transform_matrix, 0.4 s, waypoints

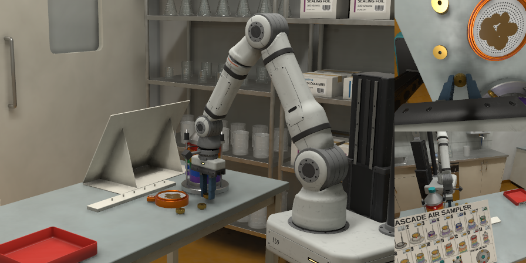R 168 -403 27, 1 0 -100, 22 -97 0, 24. Base. Camera 1144 1181 621, -50 -84 -20, -86 51 0
matrix: 0.975 0.223 0.006 0.168 0.223 -0.975 -0.001 -0.403 0.006 0.003 -1.000 0.027; gripper: 0.024
base: 0.000 0.000 0.000

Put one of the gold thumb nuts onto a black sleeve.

matrix: 0.812 0.584 0.008 0.140 0.584 -0.812 -0.002 -0.399 0.006 0.006 -1.000 0.143; gripper: 0.016
